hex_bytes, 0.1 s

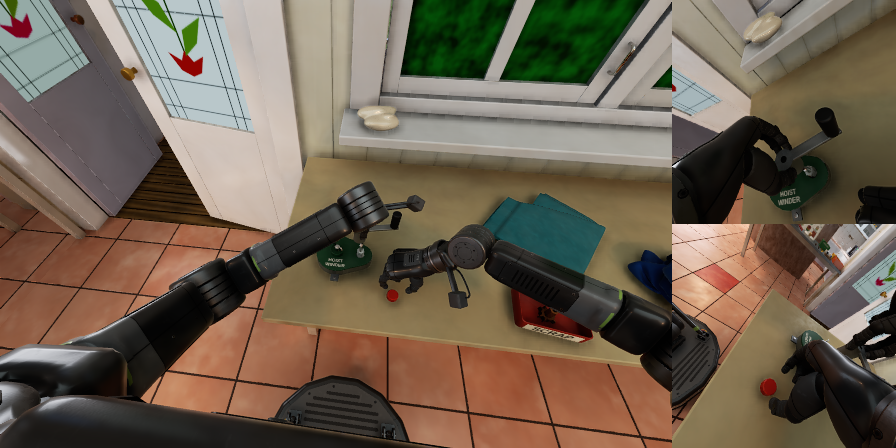R 148 620 288, 1 100 0, -97 1 23, 26, tips 15 18 124, 15 75 126, 6 44 74, -10 41 66, -22 40 59. L 62 542 409, 6 100 -2, 9 -3 -100, 23, tips 15 -27 124, 23 -65 125, 5 -66 125, -10 -43 56, -22 -42 51. Base. Head 7 51. Camera 680, 0 79 62, 100 0 0

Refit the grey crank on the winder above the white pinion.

800800800800800800BA3800800800800800800800800800800800800800800800800800800800800800EA9800800800800800800800800800800800800800800800800800800800800
